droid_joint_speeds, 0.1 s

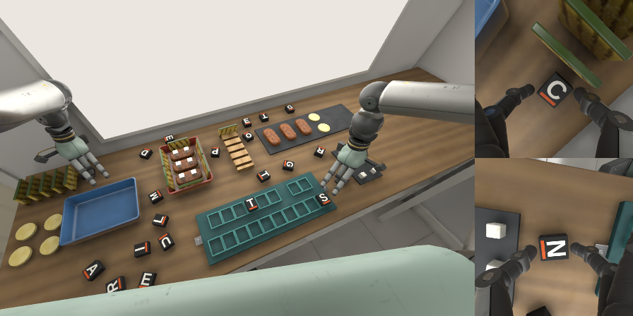R joints 104 61 -128 98 -76 7 6, 425 -447 34, -22 -7 -97, -47 88 4, 44, tips 0 -32 144, 23 99 132, 0 29 146, -23 100 132. L joints 94 32 -142 43 -72 34 -26, 579 508 35, -23 12 -97, 61 79 -5, 52, tips 0 36 145, 23 -103 129, 0 -34 147, -23 -103 129. Torso joints 771. Base. Camera 129 -10 638, 58 -8 -81, -13 -99 0

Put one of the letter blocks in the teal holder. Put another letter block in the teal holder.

[-0.06, -0.02, -0.01, -0.03, 0.05, -0.02, -0.01, 0.80, 0.000, 0.018, 0.000, 0.000, 0.000, 0.000, 0.000, -0.020, 0.000, 0.000, 0.000, 0.000, -0.06, -0.02, 0.00, -0.05, 0.03, 0.01, 0.01, 0.74, 0.000, -0.010, 0.000, 0.000, 0.000, 0.000, 0.000, 0.000, 0.000, 0.000, 0.000, 0.000, 0.000, 0.000, 0.000, 0.00]
